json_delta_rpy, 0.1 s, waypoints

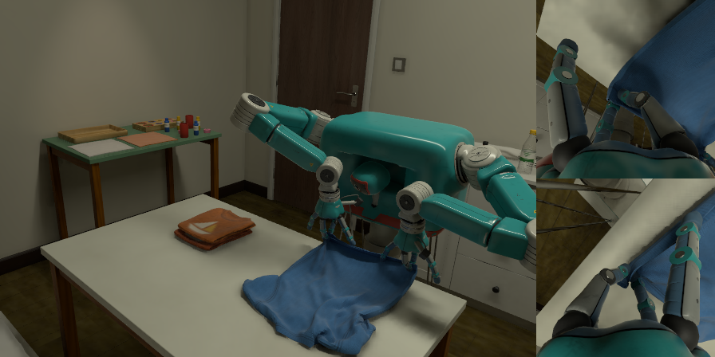R 235 -66 65, -13 0 -99, 99 1 -13, 0, tips 0 0 124, 83 0 119, 0 11 127, -75 0 122. L 246 197 64, -13 1 -99, 99 2 -13, 0, tips 0 -5 120, 76 0 122, 0 -12 127, -76 0 122. Base. Camera 1244 585 655, -70 -63 -33, -68 73 3

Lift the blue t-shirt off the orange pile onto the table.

{"right": {"position": {"x": -8.2, "y": -0.2, "z": -5.1}, "rotation": {"roll": 0.0, "pitch": 0.2, "yaw": 0.0}, "thumb": {"thumb_x": 0.0, "thumb_y": 20.9, "thumb_z": -15.9}, "index": {"index_x": 1.4, "index_y": 0.0, "index_z": -1.6}, "middle": {"middle_x": 0.0, "middle_y": -36.2, "middle_z": -27.6}, "ring": {"ring_x": -0.1, "ring_y": 0.0, "ring_z": -0.1}}, "left": {"position": {"x": -7.8, "y": 1.5, "z": -5.8}, "rotation": {"roll": 0.1, "pitch": 0.8, "yaw": 0.2}, "grip": 0.01, "thumb": {"thumb_x": 0.0, "thumb_y": -18.5, "thumb_z": -14.8}, "index": {"index_x": 0.5, "index_y": 0.0, "index_z": -0.8}, "middle": {"middle_x": 0.0, "middle_y": 40.8, "middle_z": -33.1}}, "base": {"forward": -0.2, "left": -0.1, "turn_left": 0.1}}
